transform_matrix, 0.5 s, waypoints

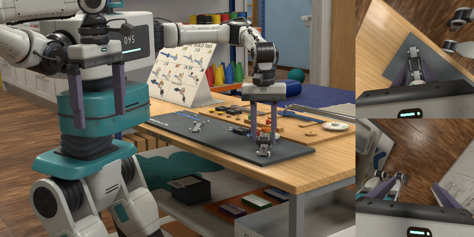R 303 -319 239, 0 0 -100, 0 -100 0, 128. L 456 236 60, 0 0 -100, -93 -36 0, 43. Base. Camera 1107 -1222 522, -53 81 -24, 84 54 -4
right matrix: 1.000 -0.002 0.001 0.303 -0.002 -1.000 0.000 -0.319 0.001 0.000 -1.000 0.239; gripper: 0.128
left matrix: 0.360 -0.933 0.000 0.456 -0.933 -0.360 -0.002 0.236 0.002 0.001 -1.000 0.060; gripper: 0.043
base: 0.000 0.000 0.000

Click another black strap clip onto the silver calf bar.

right matrix: 1.000 -0.002 0.001 0.303 -0.002 -1.000 0.000 -0.320 0.001 0.000 -1.000 0.239
left matrix: 0.361 -0.933 0.001 0.456 -0.933 -0.361 -0.002 0.236 0.002 0.000 -1.000 0.050; gripper: 0.033
